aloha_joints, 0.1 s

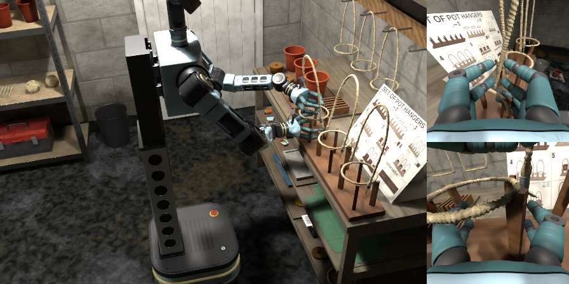R joints 40 17 -89 73 -52 -62 -147, 596 -36 830, 99 8 -9, 7 -99 -12, 94, tips 19 -55 132, 19 56 131, -19 55 131, -19 -55 131. L joints 26 7 -30 79 79 -37 29, 593 -67 938, 48 -85 -19, -87 -49 0, 14, tips 19 17 130, 19 -14 129, -19 -13 129, -19 12 129. Torso joints 712. Base. Camera -63 -1539 1931, 11 80 -59, 98 -18 -7
[0.447, 0.126, -0.525, 1.379, 1.374, -0.654, 0.503, 0.13, 0.019, 0.017, 0.130, 0.019, -0.014, 0.129, -0.019, -0.013, 0.129, -0.019, 0.012, 0.129, 0.706, 0.296, -1.557, 1.268, -0.916, -1.075, -2.568, 0.84, 0.019, -0.055, 0.132, 0.019, 0.056, 0.131, -0.019, 0.055, 0.131, -0.019, -0.055, 0.131, 0.712, 0.000, 0.000, 0.000]

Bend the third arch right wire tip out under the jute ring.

[0.459, 0.092, -0.527, 1.316, 1.393, -0.639, 0.450, 0.20, 0.019, 0.020, 0.131, 0.019, -0.019, 0.131, -0.019, -0.020, 0.131, -0.019, 0.020, 0.131, 0.705, 0.297, -1.558, 1.269, -0.919, -1.076, -2.566, 0.84, 0.019, -0.054, 0.132, 0.019, 0.056, 0.131, -0.019, 0.055, 0.131, -0.019, -0.055, 0.131, 0.712, 0.000, 0.000, 0.000]
